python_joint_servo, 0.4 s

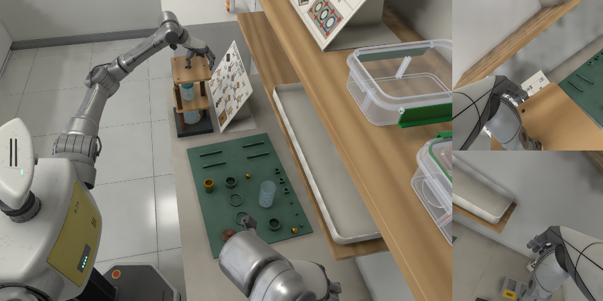R joints 92 58 -47 87 -107 96 -135, 658 -169 529, 0 0 -100, 100 0 0, 104, tips 9 -10 133, 25 112 135, 7 113 135, -11 113 131. L joints -17 79 46 90 80 -82 -3, 410 792 364, -1 1 -100, -98 -19 0, 71, tips 12 -8 134, 26 -95 136, 7 -95 135, -11 -47 60. Torso joints 797. Base. Camera 510 -342 1200, 1 62 -78, 100 -1 0
right.servo_j([1.610, 1.015, -0.828, 1.517, -1.859, 1.680, -2.357])
right.gripper.move(0.104)
right.move_thumb(0.009, -0.010, 0.133)
right.move_index(0.025, 0.112, 0.135)
right.move_middle(0.007, 0.113, 0.135)
right.move_ring(-0.011, 0.113, 0.131)
left.servo_j([-0.302, 1.383, 0.808, 1.564, 1.399, -1.433, -0.051])
left.gripper.move(0.071)
left.move_thumb(0.012, -0.008, 0.134)
left.move_index(0.026, -0.095, 0.136)
left.move_middle(0.007, -0.095, 0.135)
left.move_ring(-0.011, -0.047, 0.060)
torso.move(0.797)
base.move(0.000, 0.000, 0.000)

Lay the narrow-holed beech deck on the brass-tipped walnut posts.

right.servo_j([1.609, 1.016, -0.827, 1.517, -1.859, 1.679, -2.358])
left.servo_j([-0.312, 1.361, 0.814, 1.511, 1.390, -1.423, -0.125])
left.gripper.move(0.056)
left.move_thumb(0.013, -0.038, 0.130)
left.move_index(0.025, -0.081, 0.135)
left.move_middle(0.006, -0.079, 0.133)
left.move_ring(-0.011, -0.046, 0.061)
